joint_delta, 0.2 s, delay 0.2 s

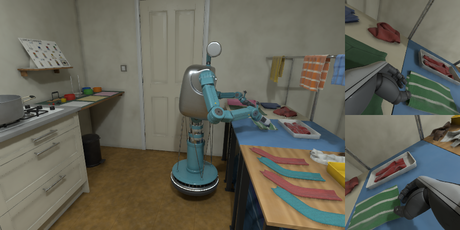R joints 20 46 -28 108 54 -41 84, 517 -177 854, 15 88 -44, 85 -35 -40, 18, tips 15 30 124, 21 63 125, 4 63 125. L joints 18 40 -23 108 53 -46 80, 517 168 852, 14 -89 -44, -85 -34 40, 18, tips 15 -30 124, 21 -64 125, 4 -63 125. Torso joints 280. Base. Camera 74 -1643 1322, -17 94 -29, 98 18 0

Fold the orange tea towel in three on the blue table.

R501508505513504491508499t500500500i500501500m500500500 L502507506512503489508501t500501500i500500500m500500500
